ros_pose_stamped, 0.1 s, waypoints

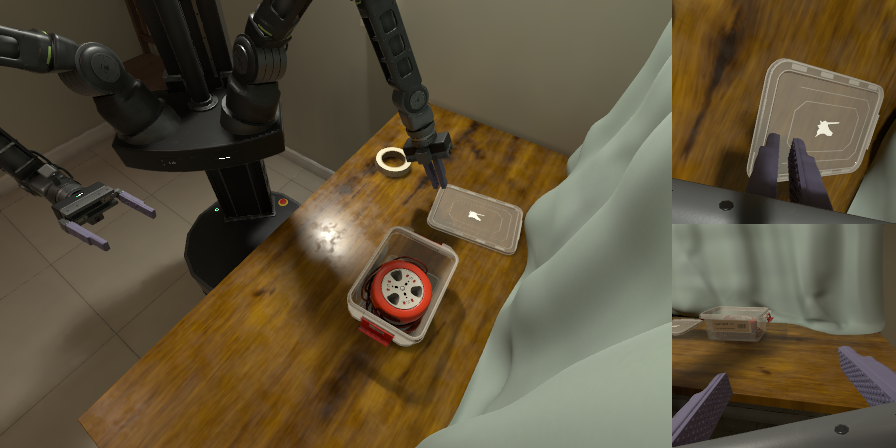R 410 -127 158, 57 81 -12, 81 -54 23, 110. L 317 643 83, 28 41 -87, 50 72 49, 12. Camera 895 267 742, -59 9 -80, 15 99 0
right_pose: {position: {x: 0.4096, y: -0.1266, z: 0.1579}, orientation: {x: -0.619, y: -0.421, z: -0.621, w: 0.235}}
right_gripper: {position: 0.1100}
left_pose: {position: {x: 0.3170, y: 0.6427, z: 0.0835}, orientation: {x: 0.288, y: 0.923, z: 0.244, w: 0.075}}
left_gripper: {position: 0.0120}

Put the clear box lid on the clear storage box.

right_pose: {position: {x: 0.4094, y: -0.1269, z: 0.1580}, orientation: {x: -0.617, y: -0.423, z: -0.620, w: 0.236}}
left_pose: {position: {x: 0.3168, y: 0.6428, z: 0.0435}, orientation: {x: 0.293, y: 0.921, z: 0.247, w: 0.075}}
